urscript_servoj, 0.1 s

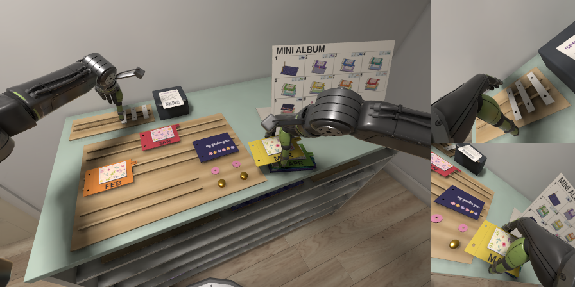R joints 91 47 -86 120 60 -75 62, 476 -125 889, 1 -1 -100, 97 24 1, 86, tips 15 -4 125, 23 98 127, 6 97 125, -10 43 56, -22 42 51. L joints 90 46 -91 64 57 -68 54, 651 427 856, -4 10 -99, -86 -52 -2, 96, tips 15 12 123, 21 -106 124, 4 -106 126, -12 -107 122, -28 -105 102. Torso joints 302. Base. Head 6 46. Camera 103 9 1272, 69 7 -72, 10 -100 0
servoj([1.5865, 0.8215, -1.5043, 2.0963, 1.0417, -1.3120, 1.0906]) # right
rq_move(26) # right
set_thumb([0.015, -0.004, 0.125]) # right
set_index([0.023, 0.098, 0.127]) # right
set_middle([0.006, 0.097, 0.125]) # right
set_ring([-0.010, 0.043, 0.056]) # right
set_little([-0.022, 0.042, 0.051]) # right
servoj([1.5646, 0.8069, -1.5941, 1.1100, 0.9884, -1.1930, 0.9353]) # left
rq_move(0) # left
set_thumb([0.015, 0.012, 0.123]) # left
set_index([0.021, -0.106, 0.124]) # left
set_middle([0.004, -0.106, 0.126]) # left
set_ring([-0.012, -0.107, 0.122]) # left
set_little([-0.028, -0.105, 0.102]) # left
set_torso([0.302])
set_base([0.000, 0.000, 0.0000])
set_head([0.0998, 0.7985])

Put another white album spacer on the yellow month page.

servoj([1.5710, 0.9203, -1.4886, 2.0438, 1.0649, -1.2608, 0.9860]) # right
rq_move(65) # right
set_thumb([0.015, 0.006, 0.127]) # right
set_index([0.023, 0.096, 0.127]) # right
set_middle([0.006, 0.091, 0.125]) # right
set_ring([-0.010, 0.042, 0.056]) # right
set_base([0.000, 0.000, -0.0003])
